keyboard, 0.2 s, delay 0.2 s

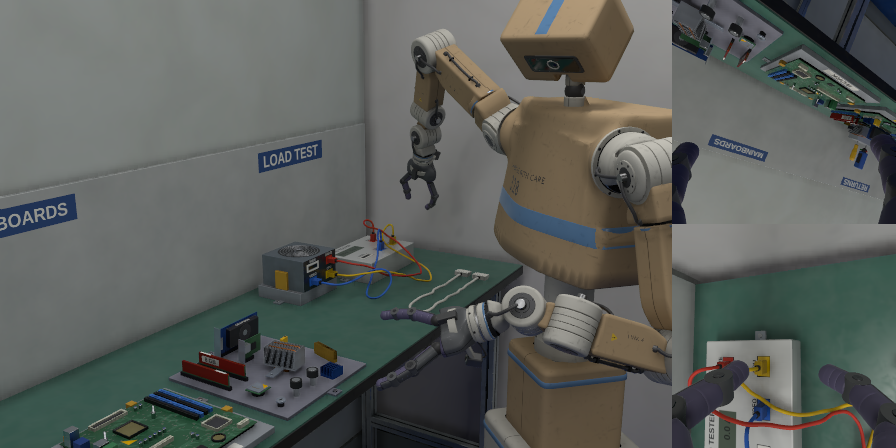R 233 482 2136, -3 89 46, 76 32 -57, 53, tips 0 -35 146, 0 34 146. L 73 501 1127, -90 35 26, -10 42 -90, 126, tips 0 75 146, 0 -74 147. Base. Camera 689, -1 25 97, 100 2 0

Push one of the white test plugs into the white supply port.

R> d12 f3 s7 k1 e15 j4
